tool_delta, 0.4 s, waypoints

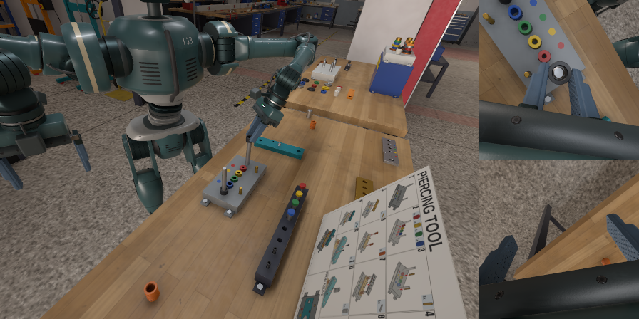R -373 343 370, -1 100 0, 84 1 54, 110. L 65 400 655, -44 89 -14, -30 0 95, 26. Base. Camera 549, 4 61 79, 100 -6 0

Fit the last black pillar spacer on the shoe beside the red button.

R500500500 L479501539500500500490 B500500500
